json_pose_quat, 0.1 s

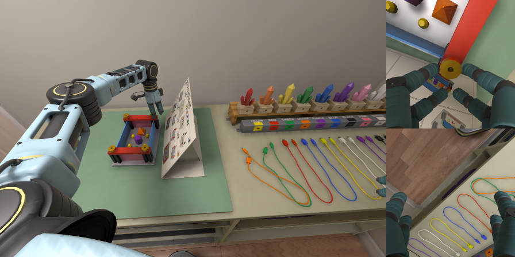R 431 -339 274, 0 0 -100, 24 97 0, 112, tips 19 -66 131, 19 66 131, -19 66 131, -19 -66 131. L 572 466 120, 0 0 -100, 61 79 0, 29, tips 19 23 131, 19 -23 131, -19 -11 126, -19 11 126. Base. Head 27 45. Camera 126 36 601, 63 32 -71, 45 -89 0
{"right": {"position": [0.431, -0.339, 0.274], "rotation": [0.001, -0.122, -0.993, -0.001], "gripper": 0.112, "thumb": [0.019, -0.066, 0.131], "index": [0.019, 0.066, 0.131], "middle": [-0.019, 0.066, 0.131], "ring": [-0.019, -0.066, 0.131]}, "left": {"position": [0.572, 0.466, 0.120], "rotation": [0.002, 0.321, 0.947, 0.000], "gripper": 0.029, "thumb": [0.019, 0.023, 0.131], "index": [0.019, -0.023, 0.131], "middle": [-0.019, -0.011, 0.126], "ring": [-0.019, 0.011, 0.126]}, "base": [0.000, 0.000, 0.000], "head": [0.466, 0.786]}

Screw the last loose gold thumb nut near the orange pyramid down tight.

{"right": {"rotation": [0.001, -0.122, -0.993, 0.000]}, "left": {"position": [0.575, 0.476, 0.119], "rotation": [0.001, 0.030, 1.000, 0.001], "middle": [-0.019, -0.018, 0.129], "ring": [-0.019, 0.019, 0.129]}}
